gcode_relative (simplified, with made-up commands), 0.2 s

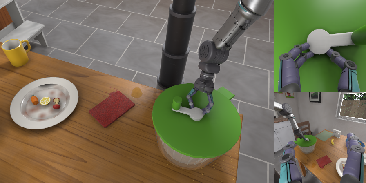R 258 -203 1328, 42 90 -7, 90 -41 11, 83, tips 0 -50 96, 8 49 97, -8 49 97. L 312 352 963, 44 27 -86, 34 -93 -12, 24, tips 0 16 95, 8 -23 96, -8 -15 96. Camera 708 528 1498, -43 -49 -76, -76 65 0

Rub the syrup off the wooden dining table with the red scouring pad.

T2 G91 G1 X5.1 Y-1.2 Z0.9 A0.0 B0.0 C0.0 S8.9
T2 M100 (middle) 0.0 1.1 -0.3
